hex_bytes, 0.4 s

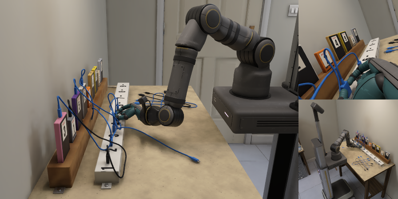R -115 370 893, -94 34 -1, -4 -7 100, 5, tips 16 27 91, 15 51 92, 6 38 53. Base. Camera 1243, 0 33 95, 100 -1 0

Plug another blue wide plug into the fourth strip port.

7BD7FB8167F980979BFFF800800800800800800800800800800800800
